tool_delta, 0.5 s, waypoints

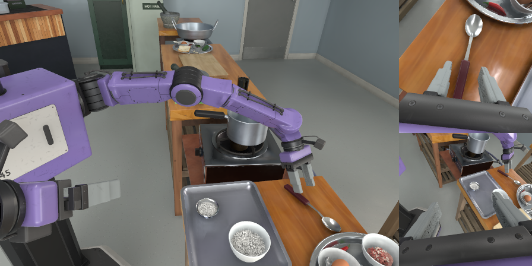R -174 319 309, 38 54 75, 92 -31 -24, 94. L 351 597 618, 30 83 -47, -84 0 -54, 49. Camera 661, 2 55 84, 100 -3 0

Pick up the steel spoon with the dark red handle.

R500500500 L480500541502497498500
